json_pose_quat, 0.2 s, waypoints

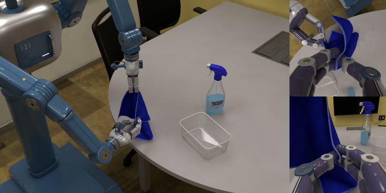R 510 215 120, -17 99 0, 99 17 1, 0, tips 0 -4 145, 12 4 147, -12 2 147. L 466 248 253, 0 -1 -100, -76 65 -1, 0, tips 0 5 145, 12 -4 148, -12 -5 146. Camera 1354 -531 1109, -58 55 -61, 71 71 -3
{"right": {"position": [0.510, 0.215, 0.120], "rotation": [0.540, -0.454, -0.540, -0.459], "gripper": 0.000, "thumb": [0.000, -0.004, 0.145], "index": [0.012, 0.004, 0.147], "middle": [-0.012, 0.002, 0.147]}, "left": {"position": [0.466, 0.248, 0.253], "rotation": [0.000, 0.417, -0.909, 0.004], "gripper": 0.000, "thumb": [0.000, 0.005, 0.145], "index": [0.012, -0.004, 0.148], "middle": [-0.012, -0.005, 0.146]}}

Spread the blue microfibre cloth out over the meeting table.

{"right": {"thumb": [0.000, 0.027, 0.122], "index": [0.012, -0.022, 0.130], "middle": [-0.012, -0.024, 0.130]}, "left": {"rotation": [0.000, 0.416, -0.909, 0.004], "thumb": [0.000, -0.028, 0.121], "index": [0.012, 0.025, 0.129], "middle": [-0.012, 0.021, 0.131]}}
